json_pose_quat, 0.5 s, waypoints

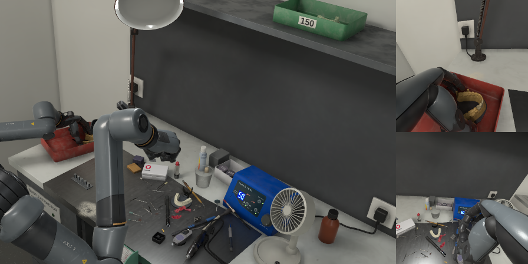R 522 -258 306, 20 35 -92, 88 -48 1, 0, tips 17 39 107, 24 50 109, 6 44 69, -13 41 62. L 700 308 27, 29 -38 -88, -82 -57 -3, 71, tips 17 -3 124, 27 -88 125, 6 -94 125, -13 -42 60. Camera -270 -986 1044, 68 52 -52, 64 -77 7
{"right": {"position": [0.522, -0.258, 0.306], "rotation": [0.100, -0.841, -0.500, -0.179], "gripper": 0.000, "thumb": [0.017, 0.039, 0.107], "index": [0.024, 0.050, 0.109], "middle": [0.006, 0.044, 0.069], "ring": [-0.013, 0.041, 0.062]}, "left": {"position": [0.700, 0.308, 0.027], "rotation": [0.100, 0.857, -0.453, 0.225], "gripper": 0.071, "thumb": [0.017, -0.003, 0.124], "index": [0.027, -0.088, 0.125], "middle": [0.006, -0.094, 0.125], "ring": [-0.013, -0.042, 0.060]}}

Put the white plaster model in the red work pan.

{"right": {"gripper": 0.001, "thumb": [0.017, 0.040, 0.106], "index": [0.024, 0.049, 0.108]}, "left": {"rotation": [0.100, 0.857, -0.452, 0.226], "gripper": 0.069, "thumb": [0.017, -0.004, 0.124], "index": [0.028, -0.089, 0.125], "middle": [0.006, -0.089, 0.125], "ring": [-0.013, -0.041, 0.066]}}
